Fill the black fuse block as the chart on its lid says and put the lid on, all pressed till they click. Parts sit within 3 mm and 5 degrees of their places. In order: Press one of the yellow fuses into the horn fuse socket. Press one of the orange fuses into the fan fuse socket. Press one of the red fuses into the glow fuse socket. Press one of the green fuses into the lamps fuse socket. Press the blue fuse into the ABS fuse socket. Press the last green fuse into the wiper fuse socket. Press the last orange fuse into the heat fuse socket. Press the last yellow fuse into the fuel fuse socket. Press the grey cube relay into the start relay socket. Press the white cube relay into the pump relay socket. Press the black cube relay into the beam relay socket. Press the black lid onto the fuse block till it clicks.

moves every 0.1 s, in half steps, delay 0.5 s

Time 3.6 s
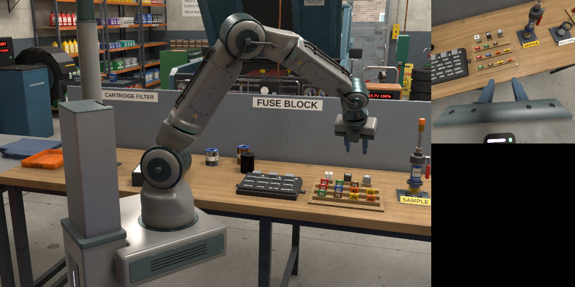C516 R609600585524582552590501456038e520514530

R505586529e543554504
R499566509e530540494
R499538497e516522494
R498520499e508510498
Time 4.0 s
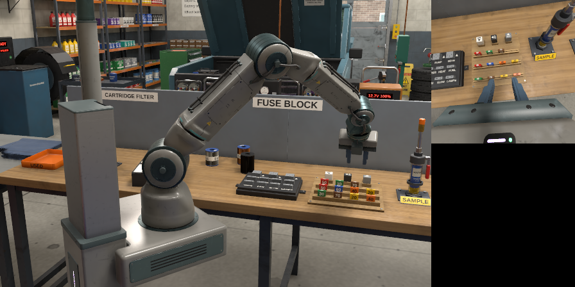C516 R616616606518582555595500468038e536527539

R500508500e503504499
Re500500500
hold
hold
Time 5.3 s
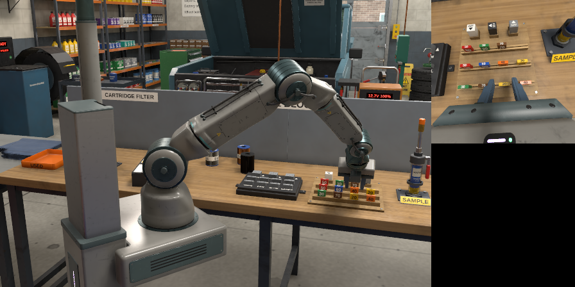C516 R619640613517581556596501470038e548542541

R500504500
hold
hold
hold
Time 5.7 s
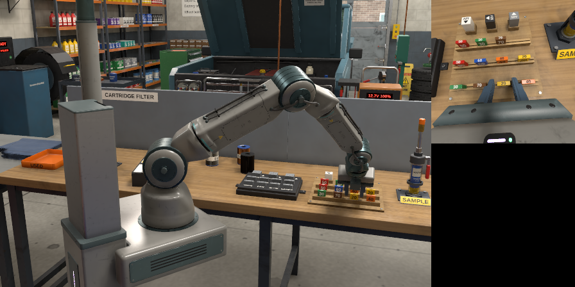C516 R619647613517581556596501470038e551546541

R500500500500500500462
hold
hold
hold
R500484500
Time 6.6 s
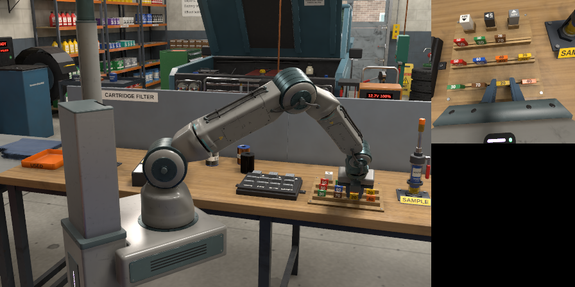C516 R619648613517581556595501470028e551547541

R414452532
R398478538
R393492539
R390498540
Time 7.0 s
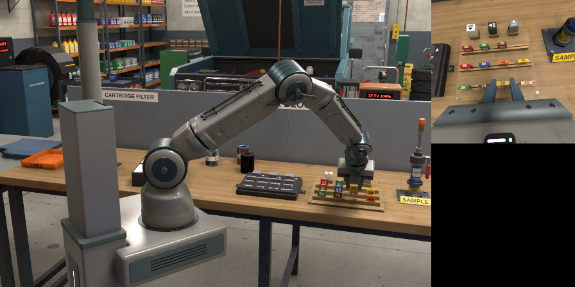C516 R617638614517581556595501470028e548542542

R390500540
R389500542
R390500540
R392500541
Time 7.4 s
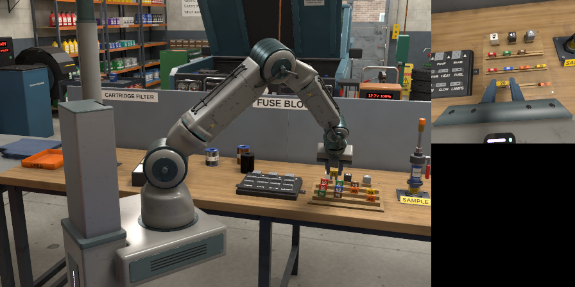C516 R599629621517581556595500470028e537528543

R392500541
R392500541
R390498540
R393502539
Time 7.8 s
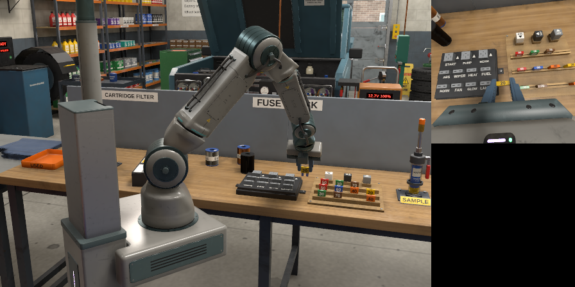C516 R576629629517581556595500470028e529521546

R396508537e467490543
R417520532500500500500e482500541
R445530521e508514532
R472532510e526522519
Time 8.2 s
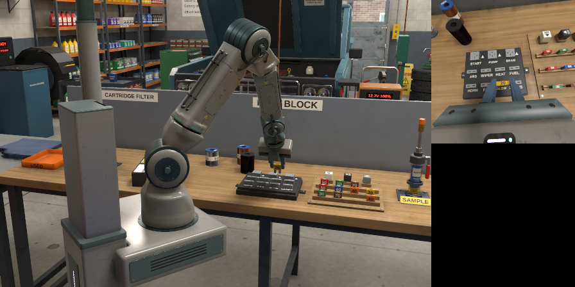C516 R553629637517581556595501470028e522516550

R491522503500500500500e523518508
R497512501
hold
R500502500
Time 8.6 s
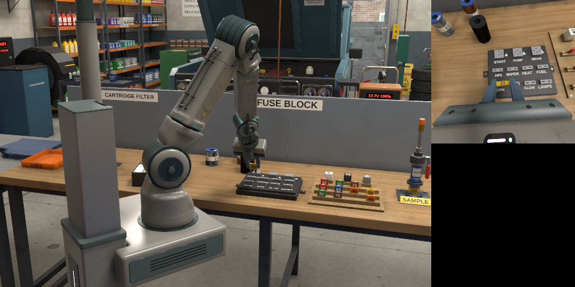C516 R533632645517581556595500470028e516514558

hold
hold
hold
R501508503
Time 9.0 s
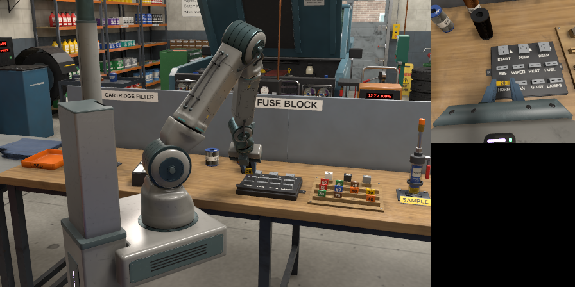C516 R531636645517581556595500470028e520517561

R499514504
R499514504
R499510502
R500508500
R500510500
R500516500
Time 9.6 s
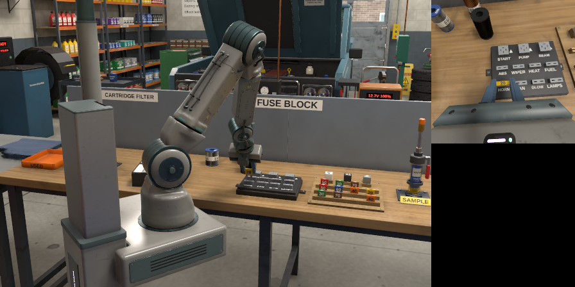C516 R531637645517581556595500470028e521518561

R498522499
R500528500
R500530500
R500528500
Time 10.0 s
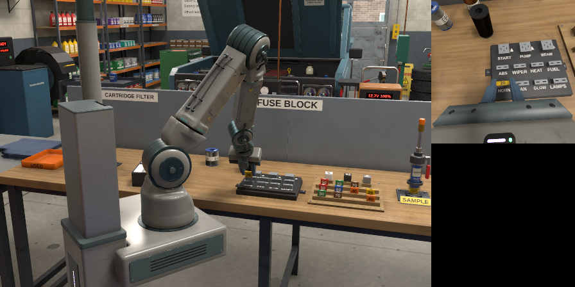C516 R531639646517581556595500470028e523520562

hold
hold
R500510500
R500498500
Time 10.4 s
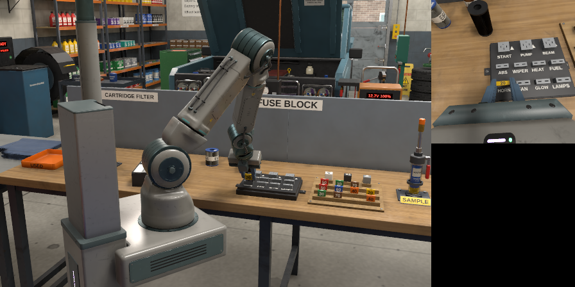C516 R531642646518581557595500470028e527523563

R500496500
hold
hold
R498494499500498500510
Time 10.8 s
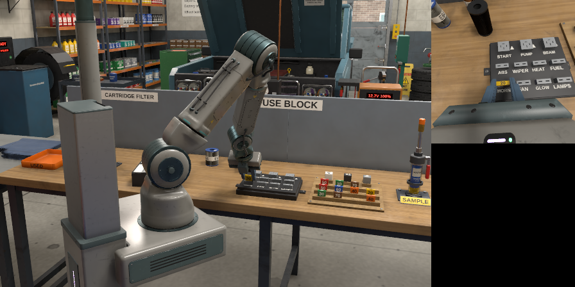C516 R531643646518580557595500470028e528524562

hold
hold
R501500498
R503486499
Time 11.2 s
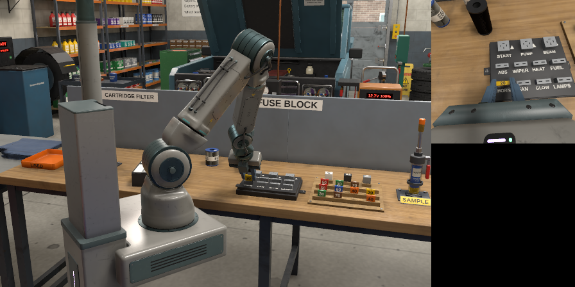C516 R531643646518581556595500470028e526523563

R503456499
R523438494
R565440485
R605460478
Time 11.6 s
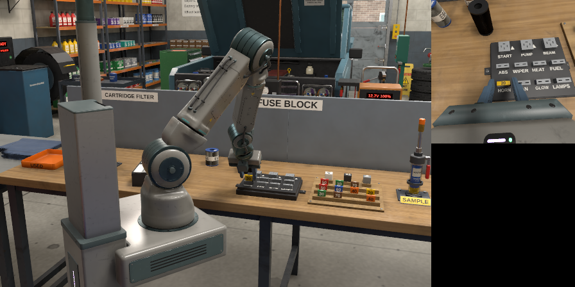C516 R531642646517581556596500471038e525522563

R622482475
R624496476
R625502474
R626500473502502501500
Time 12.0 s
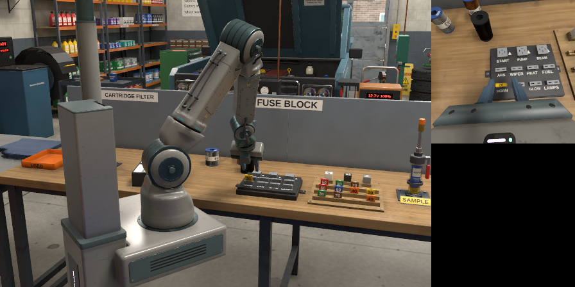C516 R534633645517581556596500471038e519517560

R626502473
R625502474e547536490
R624502476e548540493
R625502474e548546496
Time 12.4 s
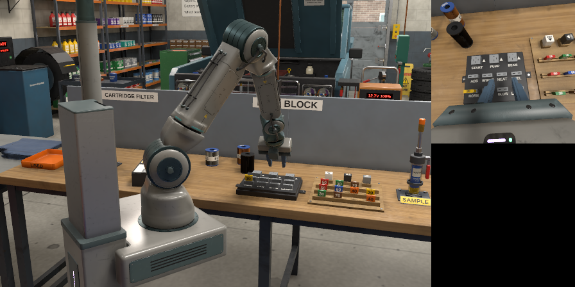C516 R556629641517581556596500471038e521516555

R626504473
R622514475
R618526477
R596538482
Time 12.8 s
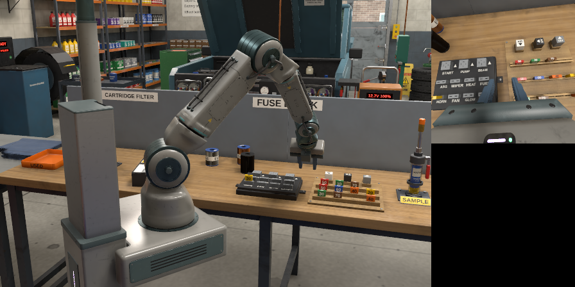C516 R586629635517581556596501471038e530523553

R561546487
R529540493
R511526498
R503512499
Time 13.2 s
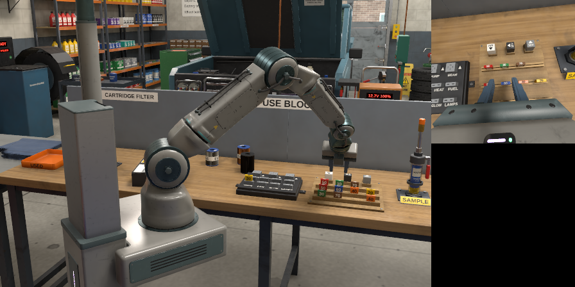C516 R612631630517581556596501471038e541534553

R499504502
hold
hold
hold
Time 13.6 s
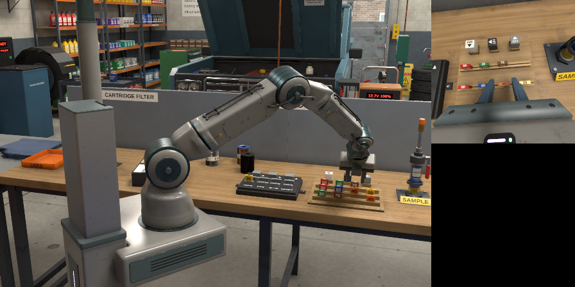C516 R623639627517581557596501470038e549547554

hold
R499514502501500498500
R499528502
R499532502
R499526502
R499518502
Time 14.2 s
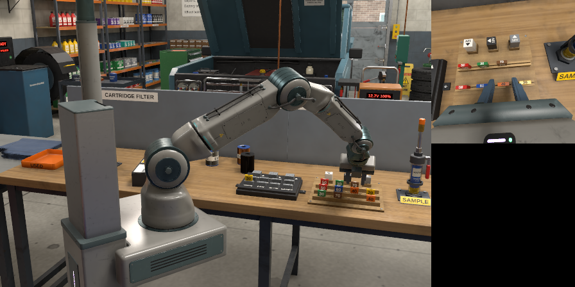C516 R624641628517581557595501470038e550548554

R500510500
R500504500
hold
hold
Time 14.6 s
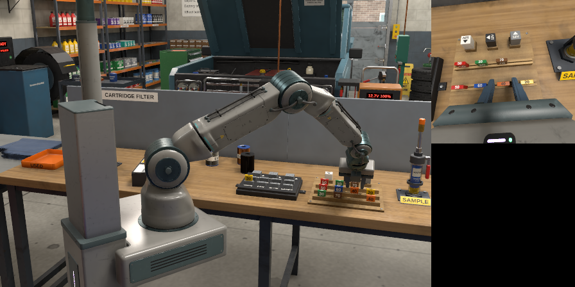C516 R624645628518580557595500470038e551550554

R500500500498500499462
hold
hold
hold
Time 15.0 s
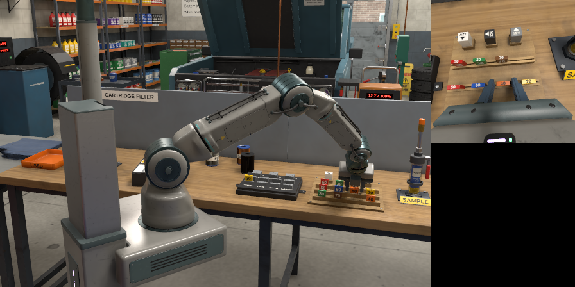C516 R624648628518580557595500470038e552552554

R500486500
R500460500
R487432501
R463416505
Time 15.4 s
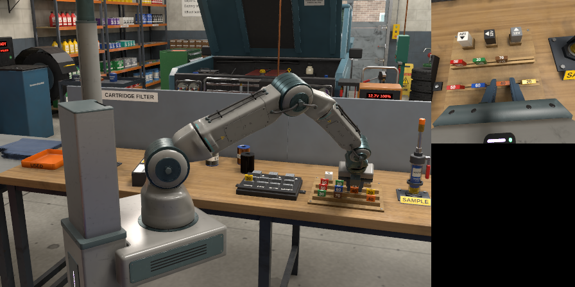C516 R623648628518581556595499470028e552552555

R435426512
R407456518e451430487
R390482521
R386494521
R382498523
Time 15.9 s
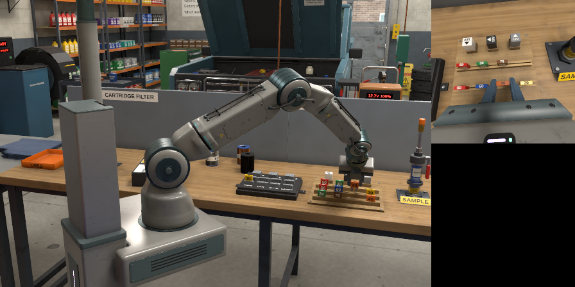C516 R623642628518580557595499470028e549547555

R382500523
R385500522
R385500522
R385500522
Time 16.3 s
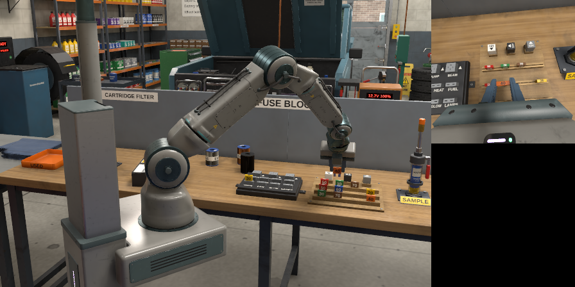C516 R605630631519580556595499470028e539532552

R385498522502500501500
R386502521
R391512519
R412522517
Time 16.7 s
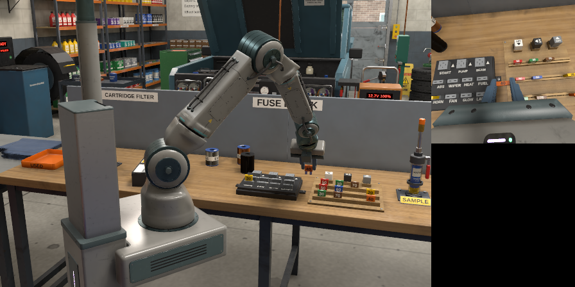C516 R580629636518581556595499470028e529523552

R445534511499498502500
R472536506
R492526502
R498512499
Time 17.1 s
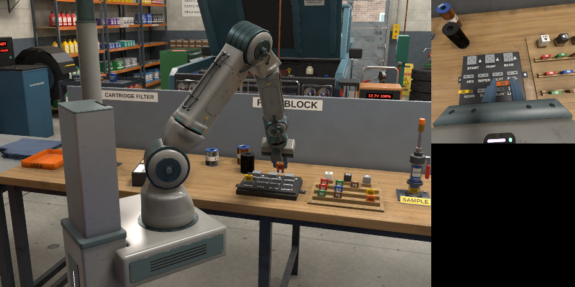C516 R556630640518580557595500470028e523517553

R501504498
hold
hold
R500500500
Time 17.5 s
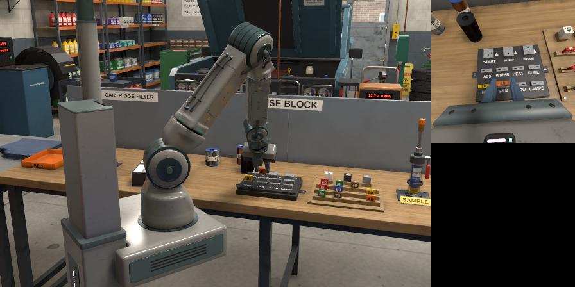C516 R543636643517581556596500470028e525520555

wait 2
R500504500
R500508500
R500510500
R500512500
R497518501
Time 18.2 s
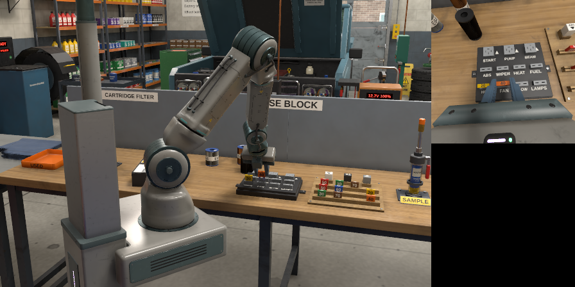C516 R543638643517581556596500471028e527521556

R499522502
R499528502
R499530502500500500500
R499528502
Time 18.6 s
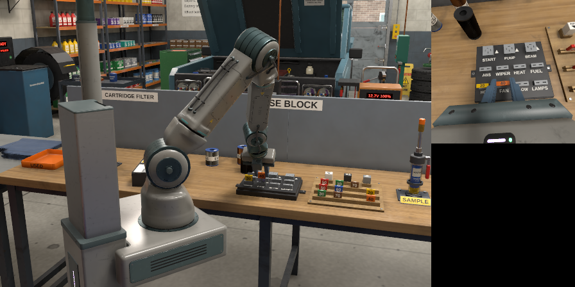C516 R543639643517581556596500471028e528522556

hold
hold
R500510500
R500500500
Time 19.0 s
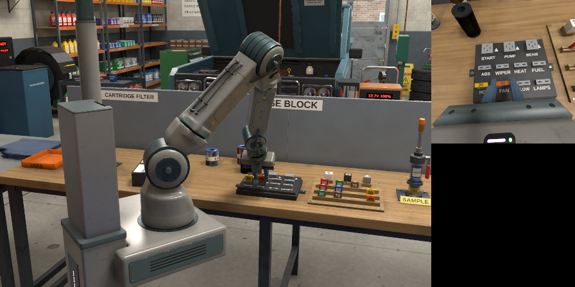C516 R543642643518580557595500470028e531525556

R500498500
hold
hold
R498496499502500501510
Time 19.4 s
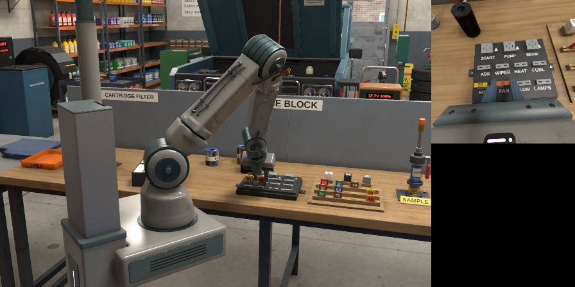C516 R543643643519580558595499470028e533527555

hold
hold
hold
hold
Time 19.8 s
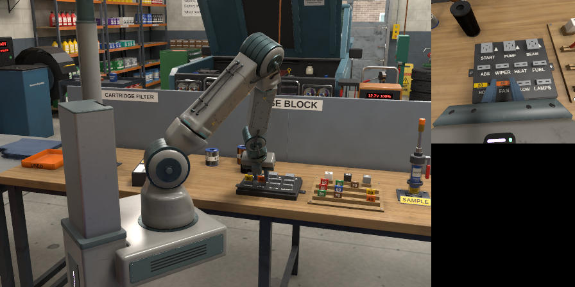C516 R543643643518581556595499470028e531525556

hold
hold
R502502501
R502488501
